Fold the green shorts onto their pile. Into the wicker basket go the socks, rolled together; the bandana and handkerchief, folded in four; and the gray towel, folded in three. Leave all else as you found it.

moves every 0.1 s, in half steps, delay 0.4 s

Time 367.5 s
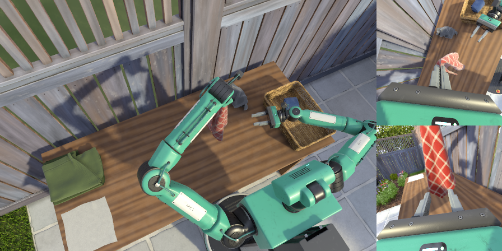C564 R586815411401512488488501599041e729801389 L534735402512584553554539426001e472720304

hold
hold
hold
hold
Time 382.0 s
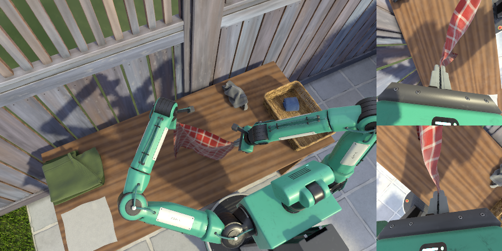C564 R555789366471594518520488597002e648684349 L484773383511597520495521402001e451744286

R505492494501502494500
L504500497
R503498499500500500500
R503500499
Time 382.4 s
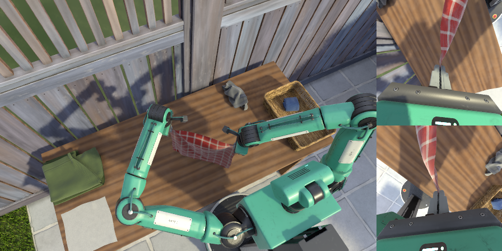C564 R554783360492598519522483596002e642686354 L478782379515598515479518404001e449750282

hold
hold
R504498500 L504498500
R506500501 L506496501
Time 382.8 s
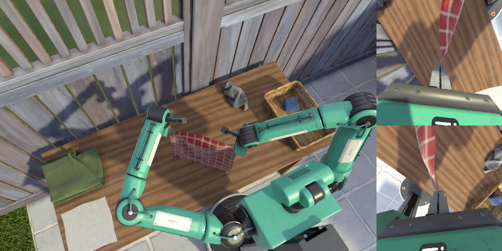C564 R554782360494598519523483596002e642686354 L478783378514598514478517404001e449750282

L506496501
hold
hold
R503498499
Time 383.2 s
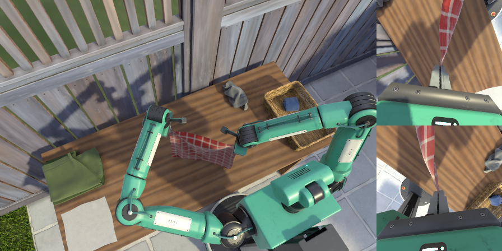C564 R555783360494598519523483596002e642686354 L478783378514598514478517404001e449750283

hold
hold
hold
hold
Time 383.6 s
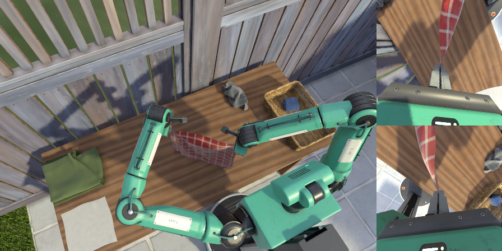C564 R555783360494598519523483596002e642686354 L478783379514598514478517404001e449750283

hold
hold
hold
hold
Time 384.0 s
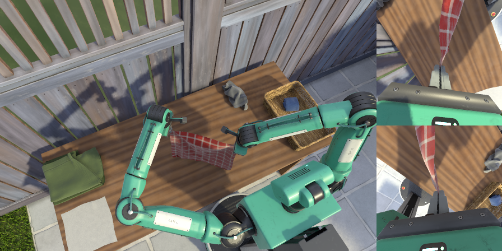C564 R555783360494598519523483596002e642686354 L478783378514598514478517404001e449750283

hold
hold
hold
hold
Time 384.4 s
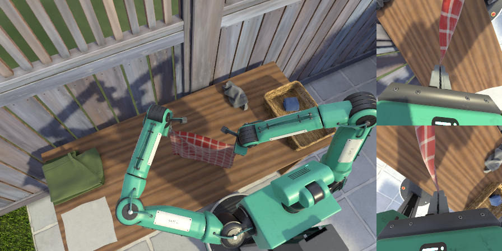C564 R555783360494598519523483596002e642686354 L478783378514598514478517404001e449750283

hold
hold
hold
hold
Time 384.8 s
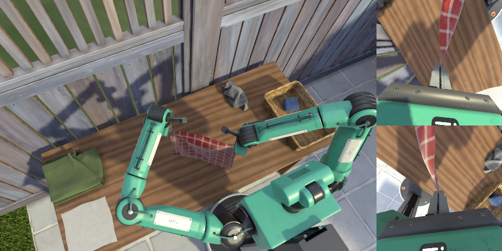C564 R555783360494598519523483596002e642686354 L478783378514598514478517404001e449750283

hold
hold
hold
hold
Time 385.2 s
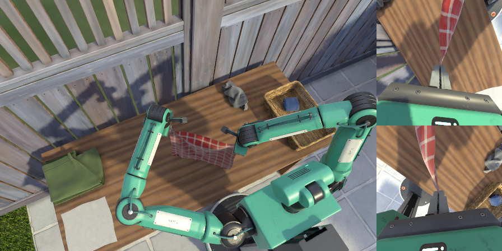C564 R555783360494598519523483596002e642686354 L478783378514598514478517404001e449750283

hold
hold
hold
R504506500 L504506500498502499500
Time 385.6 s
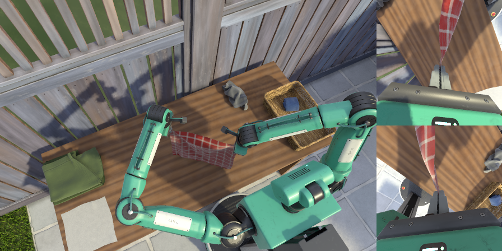C564 R555783360494598519523483596002e642686354 L478783378514598514478517404001e449750283

R505514503498500499500e494510526 L504514502497502501500
R508526506496500500500e495518551 L503526508496500503500
R510534512495500502500e495524564 L503536513495500502500
R509538518494500504500e497530568 L506540519493500501500
R510538521492500503500e499536573 L507540521492500503500
R512536526492500503500e504540576 L509534527494500504500
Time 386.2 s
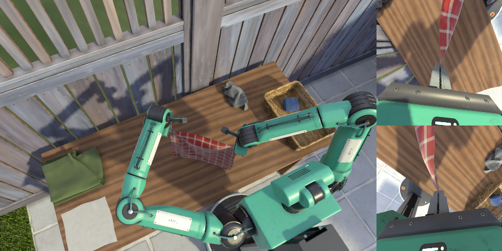C564 R555785361494598518522484596002e641688359 L479785379514598513477516404001e449751284

R514534530495500502500e507544575 L509534531495500502500
R513534531495500502500e509546572 L511534532495500502500
R511534532495502502500e505538556 L511532532495500502500
R510534534495502502500e504528540 L512532535495500502500
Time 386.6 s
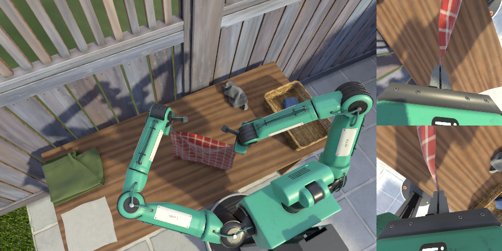C564 R556793365493599513522489597002e642695374 L479794383513599508477511403001e450752290

R511534532 L510532534
R512534533497500501500 L511534532497500501500
R512534533 L512532533
R512532535497500501500 L512532535497500501500
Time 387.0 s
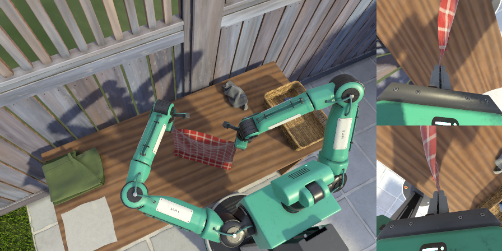C564 R558801372492599508523494597002e644702386 L481801391512599504477506403001e452753299

R512532535 L512532535
R510532534497500501500 L512534535497500501500
R510532534e504522524 L510532534e520510546
R512534533497500501500e502522523 L512532535497500501500
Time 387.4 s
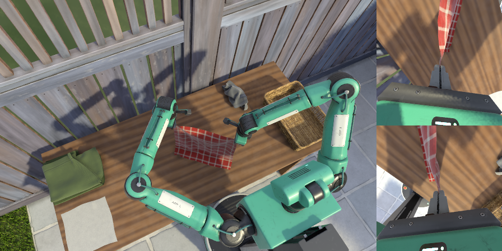C564 R560809380491599506523496597002e645707392 L483809398512599502477504403001e454756308

R511534532e504528527 L512532533
R510534534497500501500e510542538 L512532533498502504500
R510532534e517552547 L510534534
R512532535499500502500e521558548 L512532535497500501500
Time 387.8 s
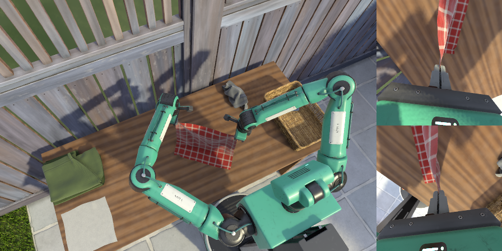C564 R562816388491599505523498597002e646712396 L484816406511599500477502403001e458758316

R512534535e521558544 L510534534
R511534532e513552536 L510534534
R511534532e513550531 L511534532
R510534534500502500500e515554532 L511532532
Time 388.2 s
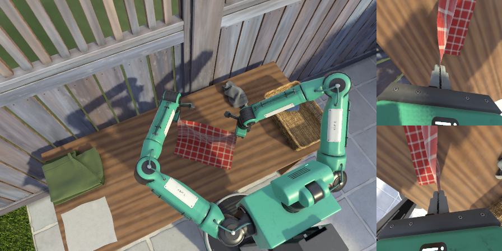C564 R564823395491600503523499597002e649721405 L486824414510599498476500403001e462761324

R510534534e514552530 L510532534
R510534534e513550527 L512534535
R510534534e516554526 L512534535
R508532533 L511532532
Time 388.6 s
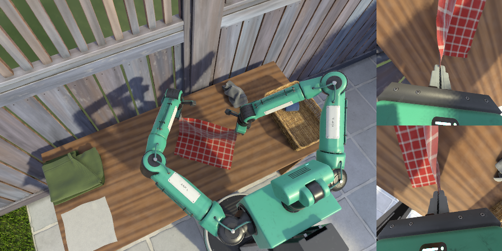C564 R566831403490599503523500597002e653732412 L488831421510599497477500403001e467766332

R508528529 L508528529
R505520521 L505522521
R505514512 L504512513
R504506506 L503504504
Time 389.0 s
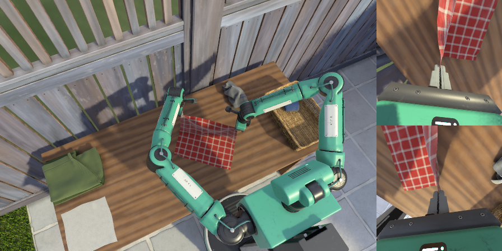C564 R568838410490599502523500597002e656740416 L490838428510599497477500403001e471770338

L501500498
hold
hold
hold
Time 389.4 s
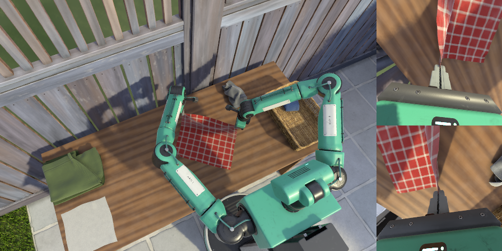C564 R569843415490600503523500597002e657744418 L491843434510599497477500403001e476774343

hold
R499496497
R497496496 L500498496
hold
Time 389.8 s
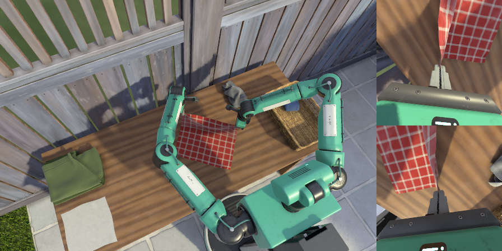C564 R569843415490599503523500597002e657744418 L491843433510599497477500403001e475774343

hold
hold
hold
hold
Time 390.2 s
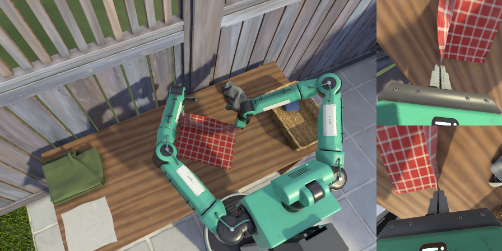C564 R569843415490599503523500597002e657744418 L491843433510599497477500403001e475774342

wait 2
R502496492 L500496491
R502496483502500501500 L499494484503500499500
R501492471504500500500 L498490472505500498500
R499492462507500499500 L499490462508500497500
R499492457510500498500 L497490456508500497500e463486457
R498494454510500498500 L497492456508500497500e464490455
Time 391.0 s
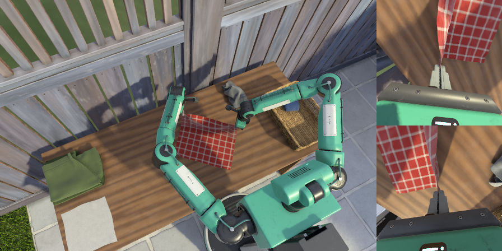C564 R569843414490599503523500597002e657744418 L491843432510599497477500403001e475774342

R498496454510500498500 L497496456511500496500e462496452
R496502455511500496500 L496502455513500497500
R495506457513500497500 L493504456513500497500
R495506457513500497500e446478482 L493504456513500497500
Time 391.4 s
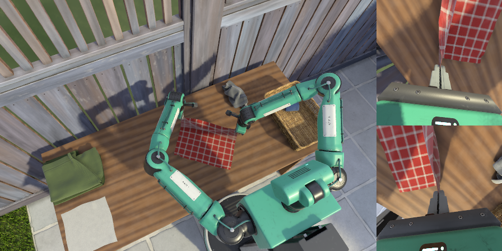C564 R568841405491599509523493597002e652739415 L490841424512599504477507403001e465770331

R496508458513500497500e443480480 L495506457513500496500
R496510458513500496500e439490483 L495510457513500497500
R496514460513500496500e440498486 L496514460511500496500
R496518462513500497500e438502485 L495518462511500496500
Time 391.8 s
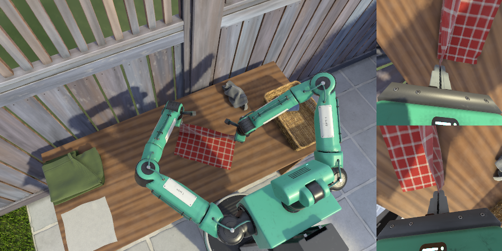C564 R567843397493598518523484596002e643734412 L489842415514598513477516404001e457771319

R496520462513500497500e436502481 L495520462513500497500
R497520461513500497500 L495520462513500497500
R498522463511500496500 L496522462513500497500
R499524466511500496500 L497524465513500497500
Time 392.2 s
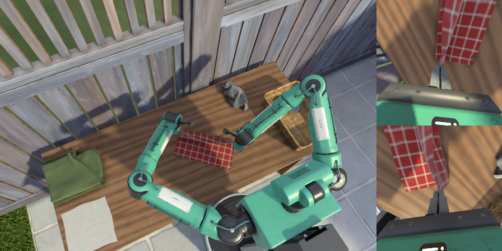C564 R565846388495596527522474594002e630732408 L487846407516596522478525406001e451773307

R498528468513500497500 L498526468513500497500
R499530470513500497500 L497528470513500497500
R499530470513500497500 L497530470513500497500
R499530470513500497500 L499532470513500497500e491518464
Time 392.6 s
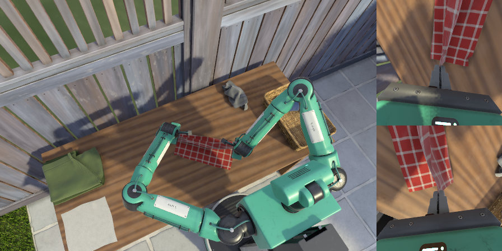C564 R564851380498594535521466592002e616734404 L486851399518593531479534409001e447776296

R498532472513500497500e446544487 L498532472513500497500e494514468
R499534475511500496500e459562502 L497532474511500496500
R500536478510500498500e467574508 L498536477511500496500
R499536479512500499500e468576506 L501534480512500499500
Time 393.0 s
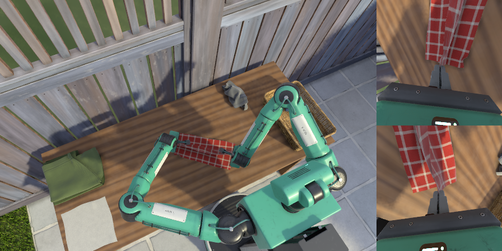C564 R563858374499590544521457588002e602739399 L485858393520590539480543412001e444780287

R501540480510500498500e471582504 L499538479510500498500
R500538482510500498500e479580507 L498538481510500498500
R500538487510500498500e485582508 L499540484510500498500
R499536488508498497500e490578506 L501536489510500498500
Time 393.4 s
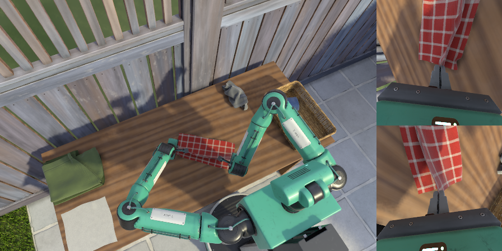C564 R562865369501586551520450584002e594753399 L484865388522586546480550416001e443784280

R501528494505498498500e497562505 L501526494
R502518496504500500500e500542504 L502516496503500499500
hold
hold
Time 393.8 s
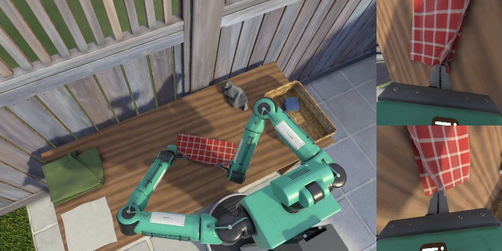C564 R562874366502583556519444581002e591770401 L483874384523582552481556420001e443788277

L503498499
R503500499
hold
hold
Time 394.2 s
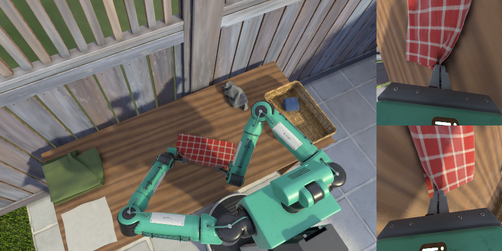C564 R562876366503582558519443580002e591775401 L483876384524581553481557420001e443789276

L504498500
R504500500
L504498500
hold
hold
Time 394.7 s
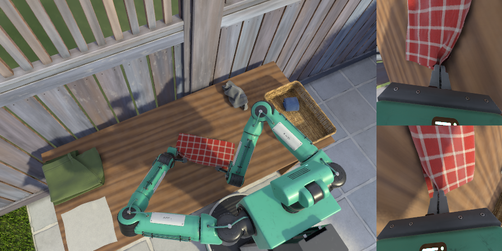C564 R562877366503582558519443580002e591775401 L483876384524581553482557420001e443789277

hold
R502490501497500501500e514502512 L503490504499500502500
R502482505495500502500e530506524 L505482507496500504500
R504468511492500503500e548500538 L506470514492498507500
R505458516489500504500e556484539 L507460521488496510500
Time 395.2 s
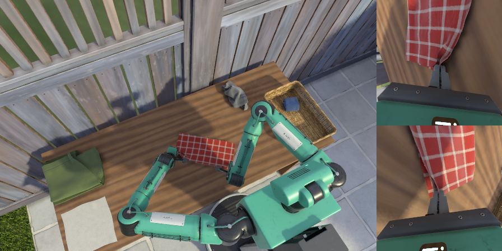C564 R562877366503582558519443580002e591775401 L483876384524581553482557420001e443789277

R505450521485500504500 L507454526487496512500
R504448522485500504500 L508452529486496511500
R507450526486502502500 L508452529486496511500
R507452530485502499500 L509452531487496513500
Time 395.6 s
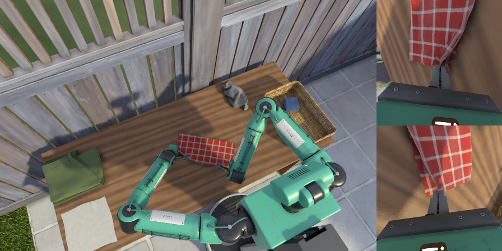C564 R562871368501585553520448583002e600774408 L484871387519585549480552417001e444786281

R507454535484502501500 L508454533487496513500
R507458535484502501500 L510456534487498512500
R508460538484500501500 L511460537487498512500
R509464540484500501500 L510464538487498512500
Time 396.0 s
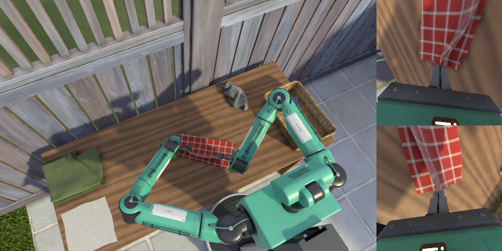C564 R563860374501591542521458589002e614766415 L485862394511591540479541411001e445781291

R509468545486502502500 L508466542487498513500
R510470547486502502500 L509468545485498513500
R510472547484500501500e567490509 L511470546486498511500e535474573
R510474547484500501500 L511472546487498512500
